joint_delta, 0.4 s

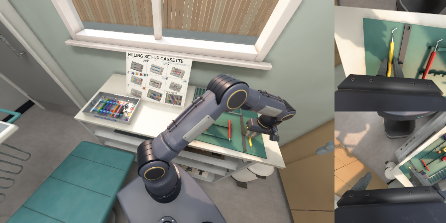R joints -16 13 11 77 -20 100 25, 413 -168 309, 0 0 -100, 0 100 0, 110. L joints -23 57 -2 66 -18 66 67, 566 12 22, 0 0 -100, -59 81 0, 17. Torso joints 414. Base. Head 52 52. Camera 20 58 621, 38 49 -78, 78 -62 0

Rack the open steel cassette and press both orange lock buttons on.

L501500501500499500495489 B500500500
